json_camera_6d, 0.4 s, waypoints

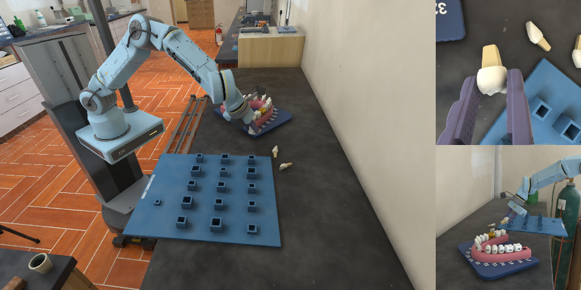R 121 -54 719, 57 56 60, 62 19 -76, 26. Camera 491, -6 -79 -61
{"arm": {"position": [0.121, -0.054, 0.719], "rotation": [0.540, -0.809, 0.235, 0.617, 0.191, -0.763], "gripper": 0.026}}

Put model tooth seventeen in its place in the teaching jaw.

{"arm": {"position": [0.099, -0.115, 0.772], "rotation": [0.043, -0.870, 0.491, 0.826, -0.245, -0.507], "gripper": 0.000}}
